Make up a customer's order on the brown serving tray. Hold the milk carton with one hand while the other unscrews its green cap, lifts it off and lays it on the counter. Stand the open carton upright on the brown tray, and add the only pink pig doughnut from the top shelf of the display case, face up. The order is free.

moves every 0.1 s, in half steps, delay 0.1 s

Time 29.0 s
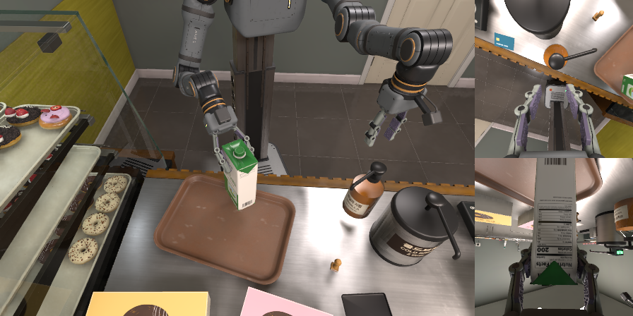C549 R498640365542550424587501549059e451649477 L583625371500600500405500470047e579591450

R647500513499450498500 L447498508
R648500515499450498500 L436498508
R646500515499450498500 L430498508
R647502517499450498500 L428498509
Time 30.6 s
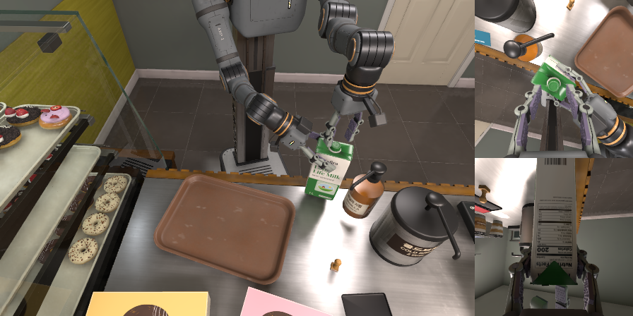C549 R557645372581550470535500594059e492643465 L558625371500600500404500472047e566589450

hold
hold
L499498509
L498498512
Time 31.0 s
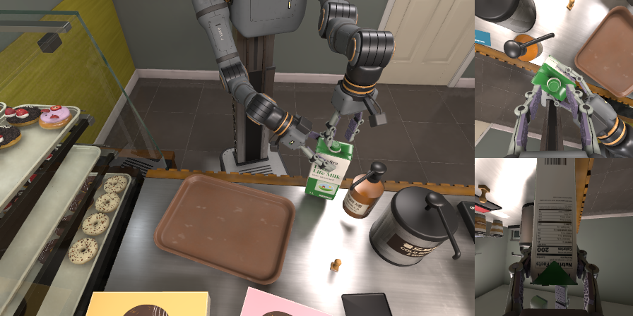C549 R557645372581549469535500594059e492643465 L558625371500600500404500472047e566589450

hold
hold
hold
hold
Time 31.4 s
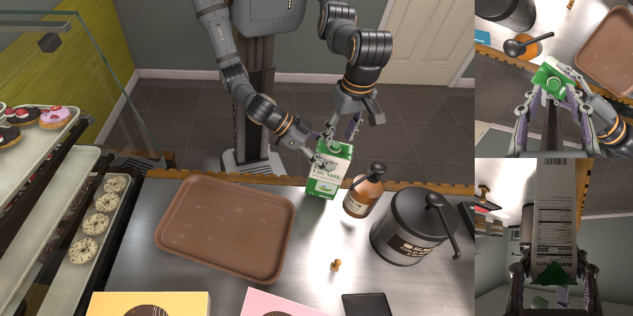C549 R557645372581549469535500594059e492643465 L558625372500600500404500472047e566590451

L500508506500500500494
L502520506498500501493
L502528506
L503530507
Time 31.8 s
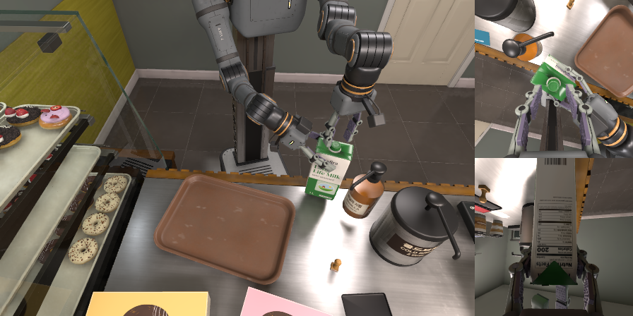C549 R557645372581549469535500594059e492643465 L558626372500600500404500472046e566591451

L501520508
hold
hold
hold
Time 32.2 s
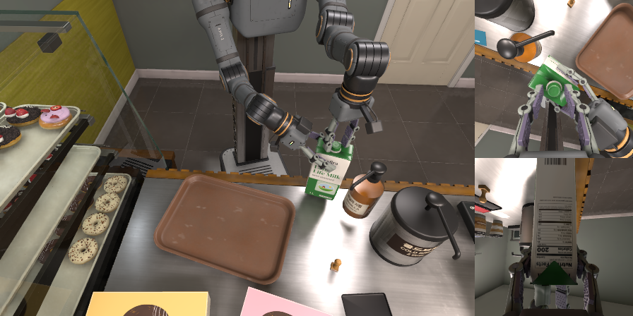C549 R557645372581549469535500594059e492643465 L558631372500600500404500472040e565594451

L500498506500500500476
hold
L500496506
hold
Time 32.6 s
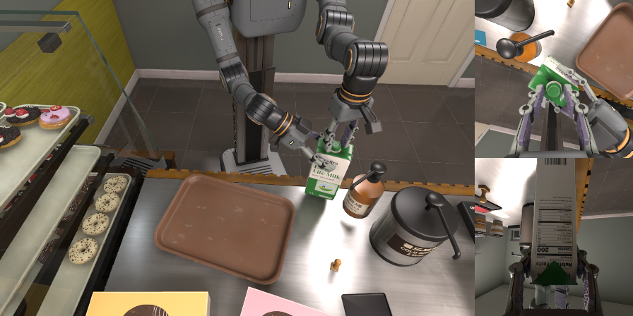C549 R557645372581549469535500594059e492643465 L558631372500600500404500472033e565594451

hold
hold
L501496508500496500500
L500496506500478500500
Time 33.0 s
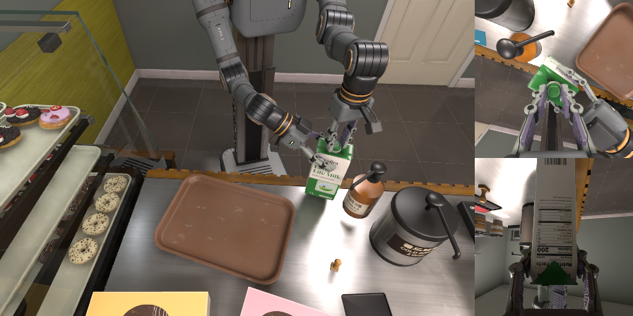C549 R557645372581549469535500594059e492643465 L558631372500600500404500472026e565594451

L500496506500454500500
L500496506500420500500
L501496508500392500500
L501496508500372500500
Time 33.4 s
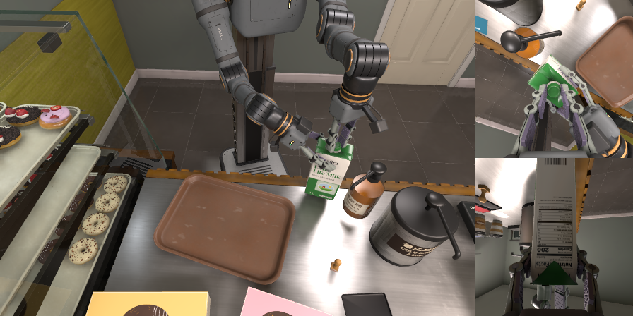C549 R557645372581550470535500594059e492643465 L558631372500600500412500453026e566594451

L501496508500364500500
L501496508499362498500
L500496506499362498500
L500496506500362500500
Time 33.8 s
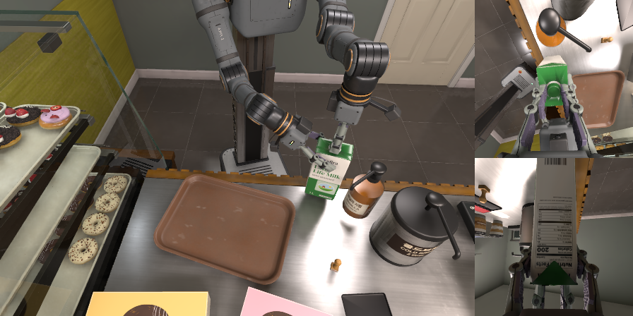C549 R557645372581550469535500594059e492643465 L558631372500600500466500406026e566594451

L500496506500362500500
L501496508500362500500
L501496508500362500500
L501496508500362500500
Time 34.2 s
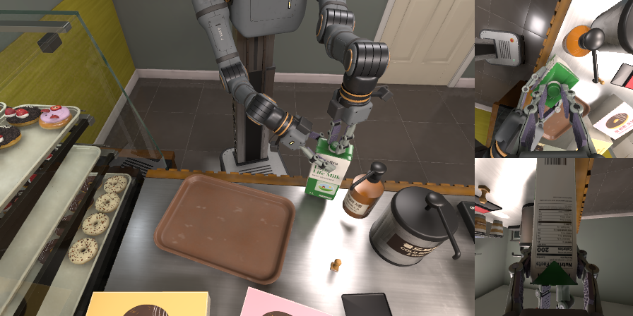C549 R557645372581550470535500594059e492643465 L558631372500600500542500409026e566593451

L500496506500362500500
L500496506500362500500
L500496506500362500500
L500496506500362500500
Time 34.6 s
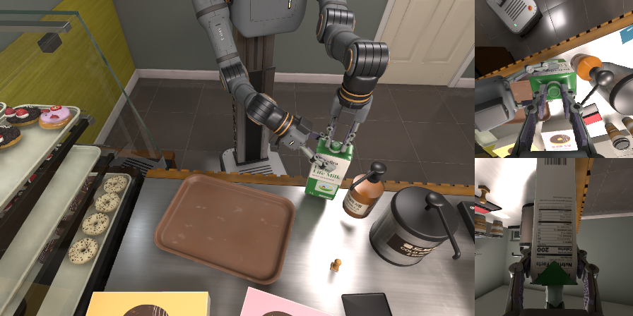C549 R557645372581550470535500594059e492643465 L558631372500600501594500465026e566593451

L501496508498362501500
L501496508498362501500
L501496508498362501500
L500496506500362500500
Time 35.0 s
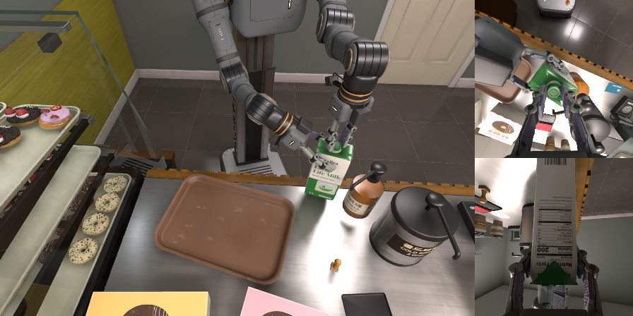C549 R557645372581550470535500594059e492643465 L558630372500600500595500531026e565594451

L500496506500362500500
L500496506500362500500
L500496506498362501500
L500496506498362501500
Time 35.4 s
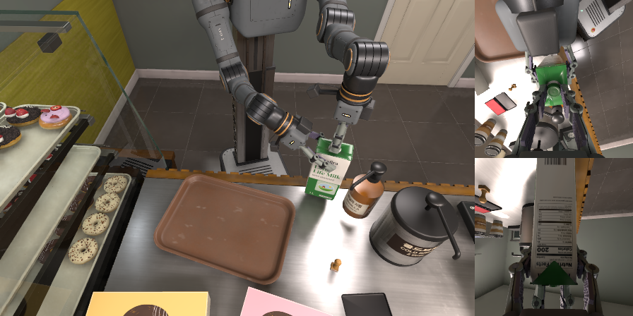C549 R557645372581550469535500594059e492643465 L558630372500600501537499593026e566593451

L501496508498362501500
L501496508498362501500
L500496506500366500500
L500496506500384500500
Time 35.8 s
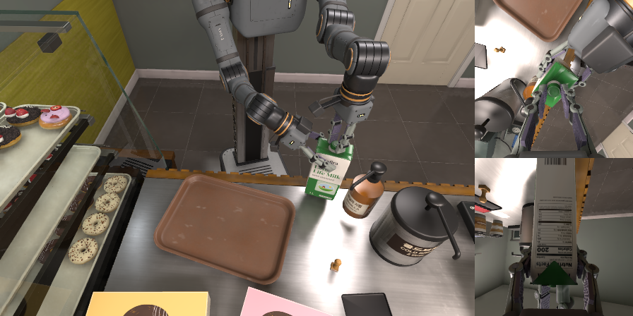C549 R557645372581550469535500594059e492643465 L558630372500600500461500592026e566594451

L500496506500408500500
L501492508500442500500
L501490508
L501488508
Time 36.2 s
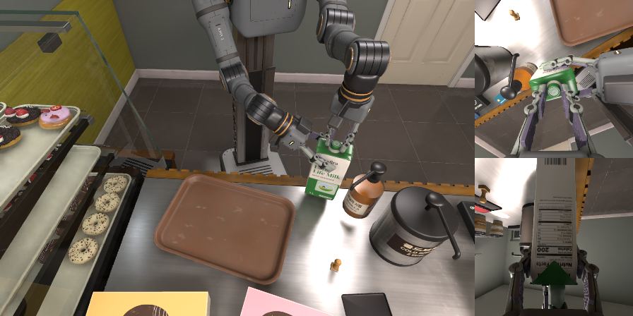C549 R557646372581550469535500594059e492643465 L558630372500600500417500556026e566593451

hold
hold
hold
L498488507
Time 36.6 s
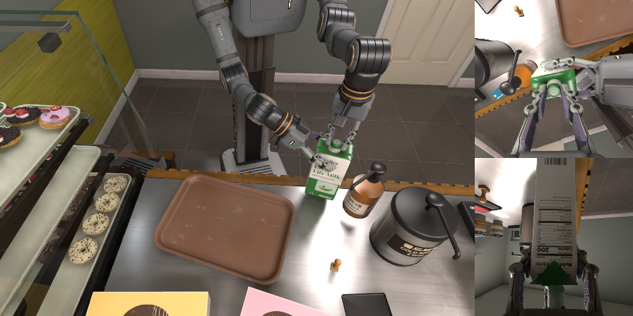C549 R557645372581549469535500594059e492643465 L558629372500600500415499553026e566592451

L498480507
L498474507
R497494503 L499474509
R490490496500504500500 L501478508
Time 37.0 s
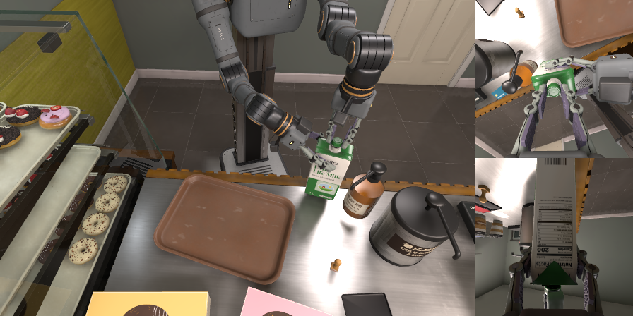C549 R557645372581549469535500594059e492643465 L558626372500600500415500553026e566591451

R476488484500510500500 L501484508
R452484465500522500500 L500500506499502503500
R428482449500530500500 L500518506498506505500
R404482437500540500500 L500546506497512510500
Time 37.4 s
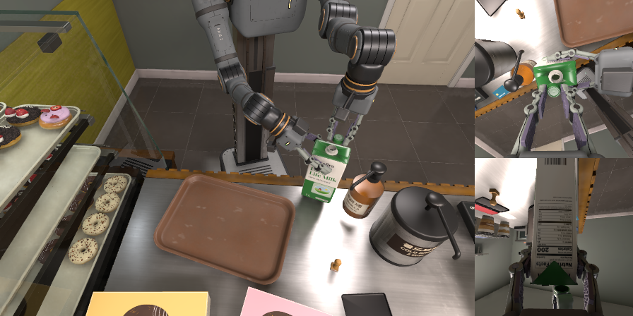C549 R554645369580550466540500592059e490643464 L558624372499600500415499553026e566589450

R388482430498546501500 L500570506498518516500
R382486431498550501500 L500596506497526520500
R378488432498550501500 L500614506496530523500
R377490435499550498500 L498624507495532521500
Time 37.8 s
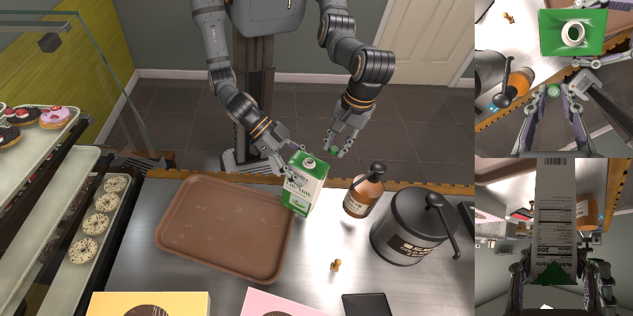C549 R538643358569550448560500580059e482644462 L558634371492600500421494560026e568597451

R378490437499550498500 L494628507492532518500
R381496439498550501500 L488628509487534511500
R390502445498546501500 L483628511483534507500
R415514460498536501500 L479624513479534502500
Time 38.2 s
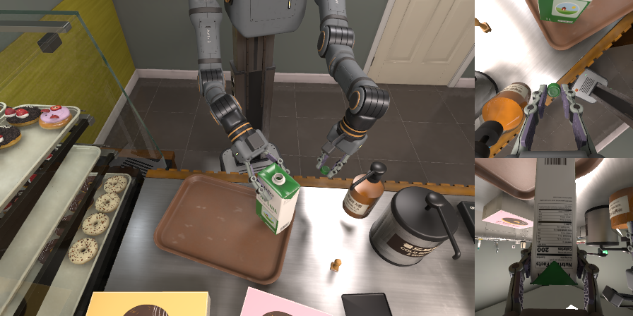C549 R516643345550550429582500558059e472644461 L557658372481598499436488576026e570607454

R443526475500524500500 L477620513478532498500
R470534490 L482604514480528497500
R488534498500506500500 L487588511484520498500
R497530503 L493564509
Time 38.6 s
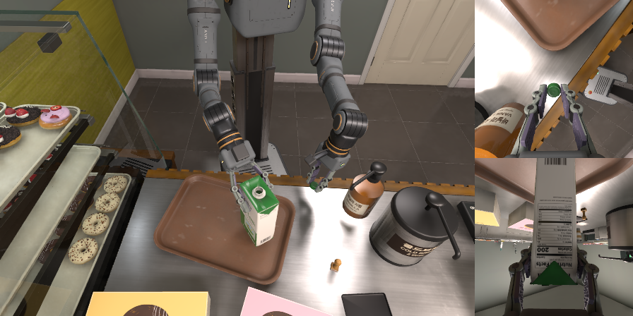C549 R506648340540550424589499546059e468644461 L553678373480598491451497587026e567618459

R500526506 L497548508496506500500
R500516506 L500532506
L502524506
L502514506
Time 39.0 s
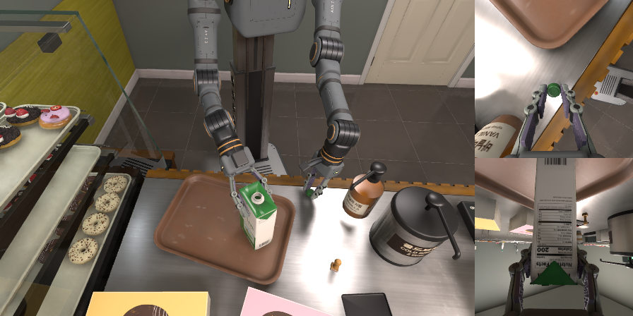C549 R506653340540550423589499546059e468645462 L552687373480597490454500589026e567619460

L503506507
hold
hold
hold
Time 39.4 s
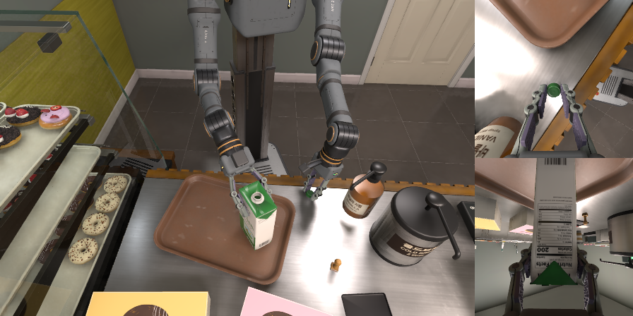C549 R506653340540550423589500546059e468645462 L552688373480597489454500589026e568618460

L502496506
hold
hold
hold
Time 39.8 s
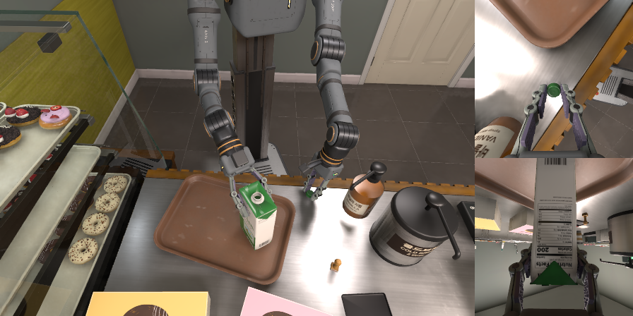C549 R506653340540550423589500546059e468645462 L552688373480597490454500589026e568618459

R501496504 L502496506498500501518
R503502503500500500530 L502494506
L503482507
R500502506 L504464509499500503500
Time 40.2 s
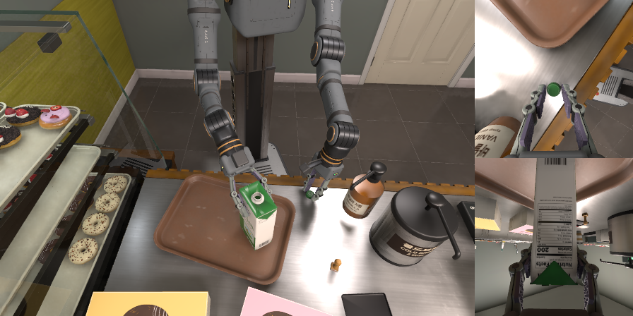C549 R506653340540550423589500546059e468645462 L552688373480597489454500589035e568618460

R494502517 L515440511497500508500
R482500537 L531422518491500516500
R468498566 L542426541488500524500
R454496591 L548440567486500529500
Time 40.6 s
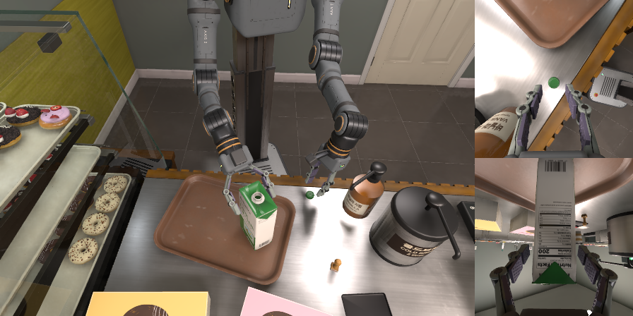C549 R505654342540550423589499546088e467646464 L554680373476596487454500589044e568623463

R439494606506500498500 L544466594486500529500
R426494607514500497500 L538486612488502529500
R412494597526502494500 L528502620489502526500
R402496584538504492500 L524510620490502523500
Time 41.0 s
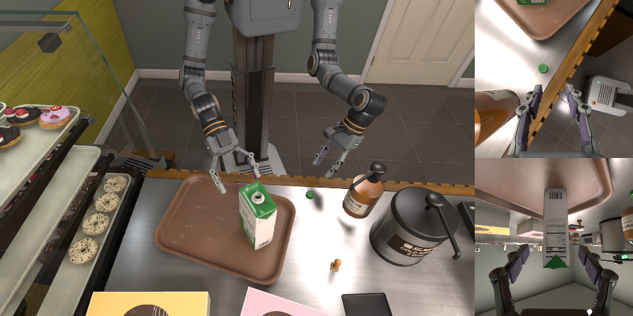C549 R494653359540552425589497545089e453649476 L562673388460589478453501588044e572639477

R399496577545504493500 L520514617491502521500
R400494574548506496500 L519516613491502521500
R407494575548508501500 L516512599492502518500
R414492577547508505500 L512510579495500515500
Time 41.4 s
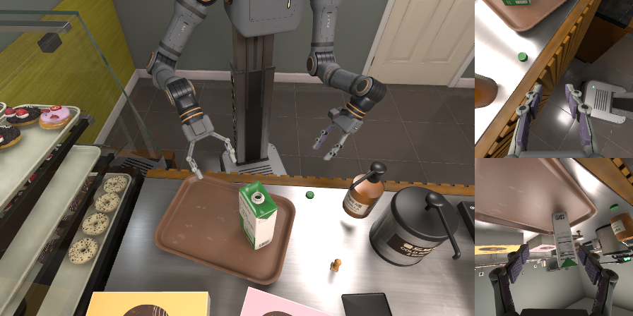C549 R478652372540567438590483540089e427638479 L565675406450582473454501589044e576650496

R420492575546510508500 L508504548
R424490573545510510500
R428488569543512511500 L501500508
R431482566542514513500
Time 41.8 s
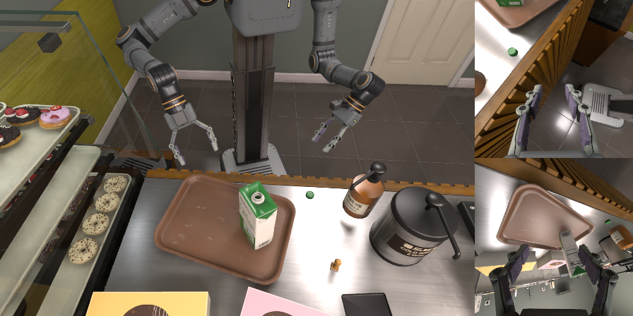C549 R465651383535582454593478530089e408617480 L567676414446579472453500588044e581654507

R432468561540514519500 L501500504
R430450556537514524500e478348483
R423430550536512531500
R415418547533510534500
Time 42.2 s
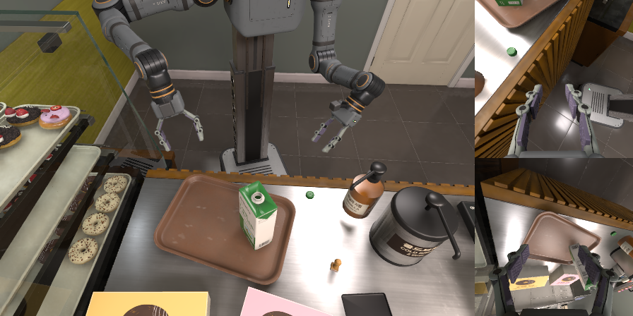C549 R454647392523593471597482519089e399590479 L566676414446579472454500589044e581654507

R419424545534508532500
R430440545534508527500
R452460536527508519500
R475476523519508514500
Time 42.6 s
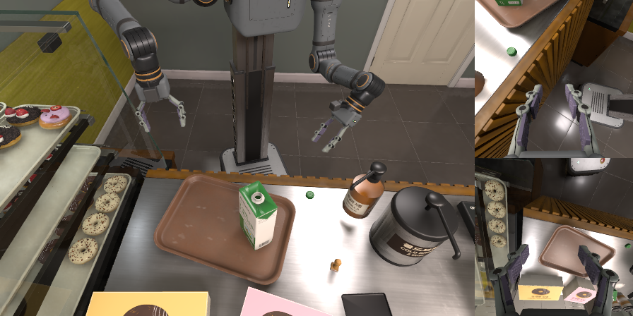C549 R443637398507599486599495513089e400569477 L566676414446579472454500589044e581653507

hold
R496494506506502504500
hold
hold
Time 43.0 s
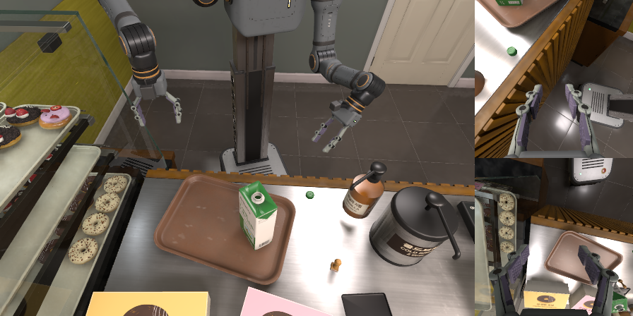C549 R440634400501600494600500509089e404557475 L567676414446579472454500589044e581653507

hold
hold
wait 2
L504500499
L505500496
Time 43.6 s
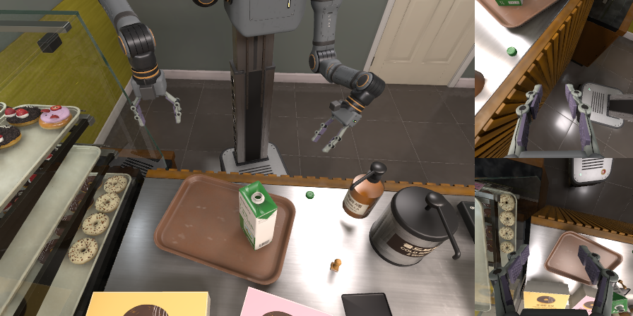C549 R440634400501600495600500509089e405555474 L567676414446579472454500589044e581653507

hold
hold
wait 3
L501502502
R501496504e501506502 L501506502e499508498
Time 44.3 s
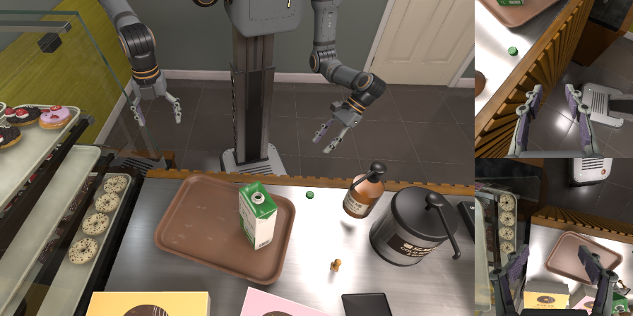C549 R440634400501600495600500509089e405556474 L567676414446579472454500589044e581653506

Re501508502 L501510502e500512496
L501514504e501518497
L501518504e501520497
R500496504e503512503 L501522504e501524497
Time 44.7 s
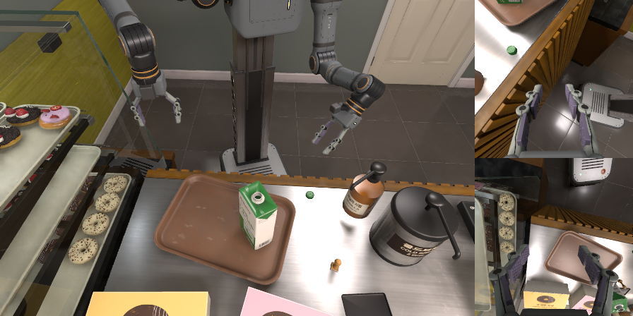C549 R440634400501600495600500509089e405557475 L567678414446579472454500589044e581655506

Re504518505 L501528502e501530497
L501532502e501534497
L501536502e501538497
Re511514506 L501540502e501540497
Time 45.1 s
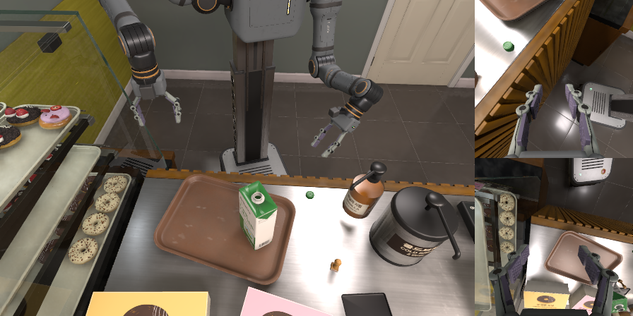C549 R440634400501600495600500509089e405560476 L567683414446579472454500589044e581660506

Re511516506 L503542503e501544497
Re512516508 L503546503e501548497
Re516516509 L501548504e501550497
Re518516508 L501552502e499554498
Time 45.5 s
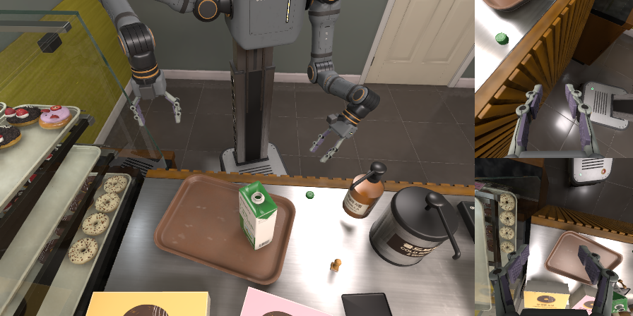C549 R439634400501600495600500509089e407563477 L567690414446579472454500589044e581667506

R501496504e521516509 L501554502e499554498
Re520514507 L501556502e501556497
Re523514510 L501556502e501554497
Re525516509 L501558502e500554500
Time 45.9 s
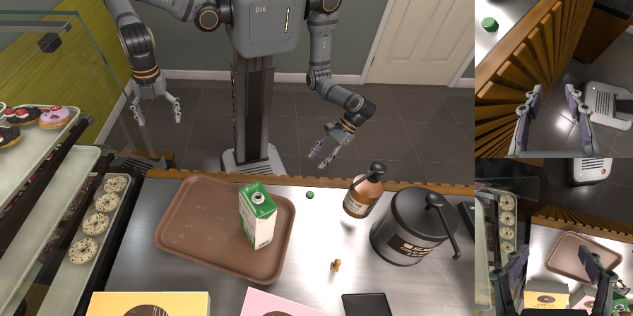C549 R439634400501600495600500509089e409566479 L567699414446579472454500589044e581675506

Re524516508 L501558502e500556500
Re526518507 L501560502e500556500
Re527518509 L503560501e500556500
Re526520507 L503558503e502556499
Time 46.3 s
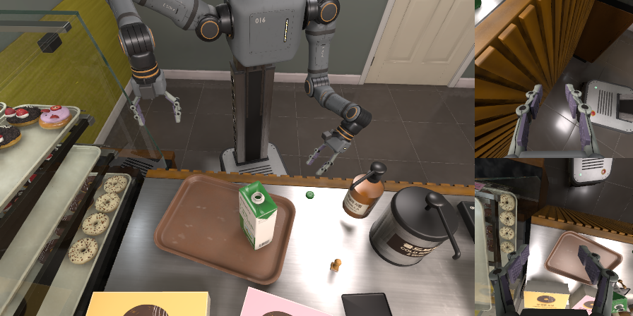C549 R439634400501600495600500509089e413569480 L567709414446579472454500589044e581685506

Re526520507 L503556503e502556499
Re528524506 L501554504e502554499
Re528524506 L501554502e499554498
Re528524506 L501552502e499554498
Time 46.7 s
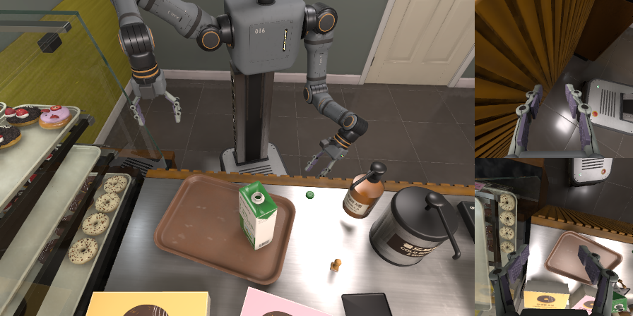C549 R439634400501600495600500509089e417572482 L567718414446579472454500589044e581694507

Re529524503 L501550502e501554497
Re529526503 L501548502e501554497
R501500504e527530504 L501546502e501554497
Re527530502 L501544502e500554496
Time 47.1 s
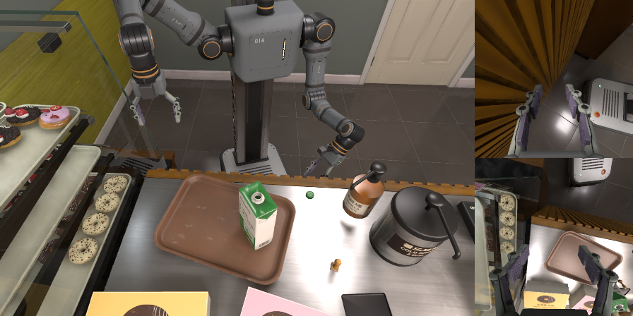C549 R439634400501600495600500509089e421576483 L567727414446579472454500589044e581703507

Re526530500 L501540502e502550495
Re523526499 L501536502e501544497
Re519522499 L501532502e501536497
Re516518498 L501528502e501530497
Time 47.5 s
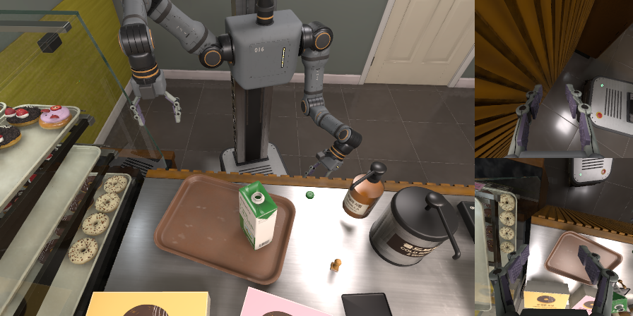C549 R439634400501600495600500509089e425581484 L567734414446579472454500589044e581711506

L501522502e501524497
L501518502e501520497
L501514502e502514499
L501510502e502510499
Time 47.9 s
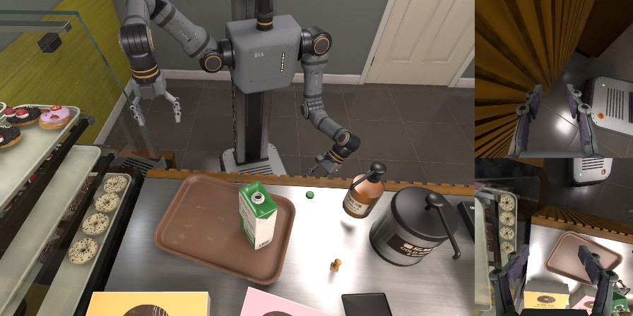C549 R439634400501600495600500509089e428584484 L567738414446579472454500589044e581715506

hold
hold
hold
R504490516496504501500
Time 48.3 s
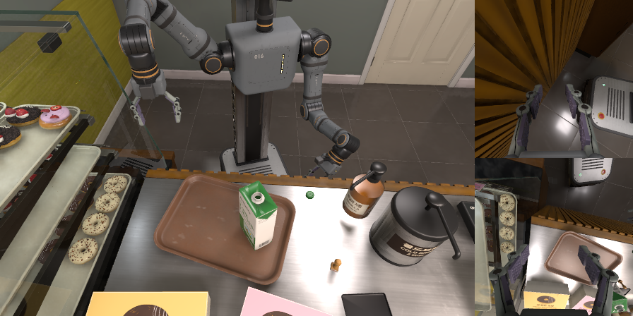C549 R439634400501600495600500509089e428585484 L567740414446579472454500589044e581717506

R504480533494510500503
R507460560488520503500
R505442584484528504500
R497428600481534507500
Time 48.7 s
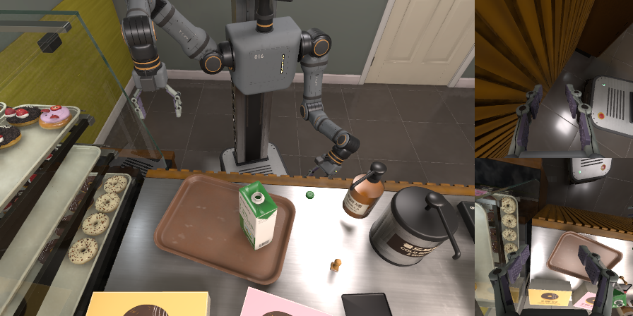C549 R440630406499600491600501503091e426585489 L567740414446579472454499589044e581717506

R484420605480534508500
R462418599480530508500
R440418588479526506500
R417422574479518506500
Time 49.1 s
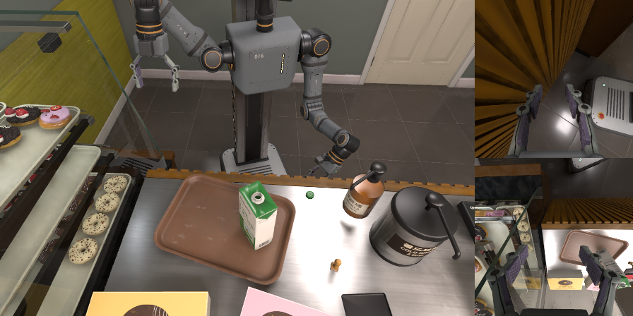C549 R437617422492597479599504484092e421589505 L567740414446579472454500589044e581717506

R401426561479512506500
R387430547479506506500
R380436535479504506500
R373444522481504506500
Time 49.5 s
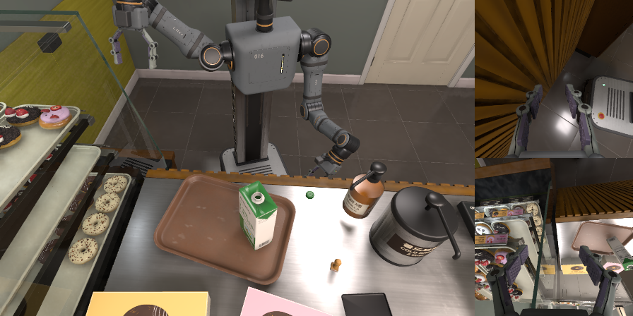C549 R423607430489594469597504477092e413598513 L567740414446579472454500589044e581717506

R369454511481506507500
R367470497481512507500
R368488481481520506500
R378516458484530504500
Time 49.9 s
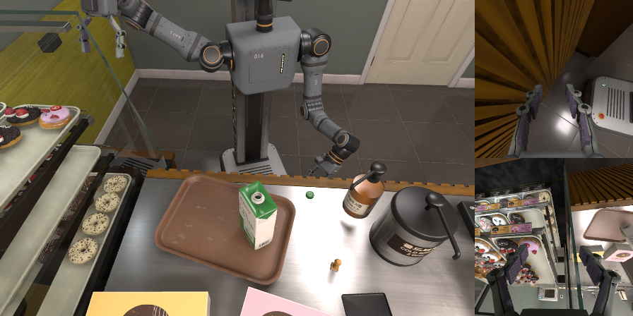C549 R400599432485589457596504473092e407606512 L567740414446579472454500589044e581717506

R392540440486538503500
R408562425490542502500 L503500501
R422572417492544501500
R431572418493544498500
